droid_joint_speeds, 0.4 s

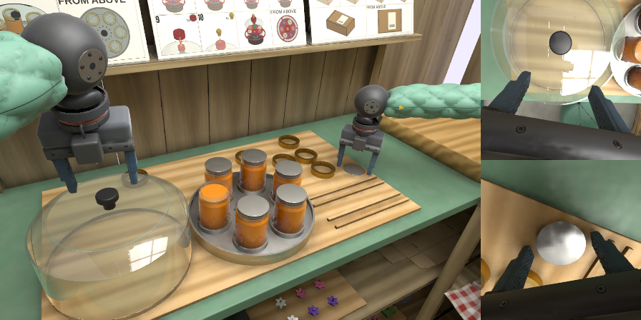R joints 103 58 -108 105 -85 81 -80, 760 -359 23, 0 0 -100, -82 -57 0, 79. L joints 118 66 -97 120 100 -91 45, 656 329 251, 20 -4 -98, -18 -98 0, 80. Torso joints 497. Base. Camera 191 332 559, 74 -39 -54, -45 -89 3

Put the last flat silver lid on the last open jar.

[-0.01, 0.00, 0.00, 0.01, -0.01, -0.01, 0.01, 0.43, 0.00, 0.00, 0.00, 0.00, 0.00, 0.00, 0.00, 0.28, 0.000, 0.000, 0.000, 0.000]
